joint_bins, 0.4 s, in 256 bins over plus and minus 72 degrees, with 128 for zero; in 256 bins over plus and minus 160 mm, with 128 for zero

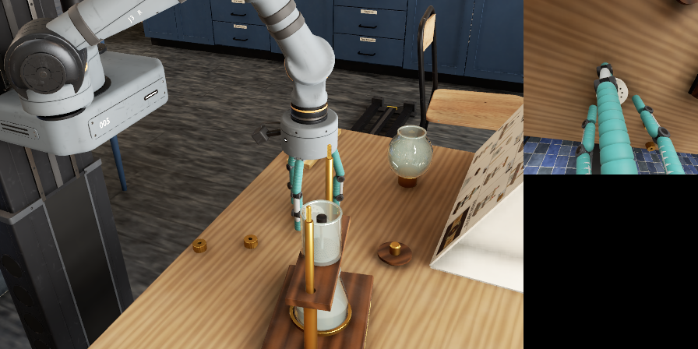R joints 46 -87 56 95 -9 34 -28, 471 145 21, 0 -1 -100, 87 -49 0, 83. Torso joints 834. Camera 835 -647 638, -43 74 -52, 88 48 -6

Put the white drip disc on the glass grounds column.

128 128 128 128 128 128 128 93 128
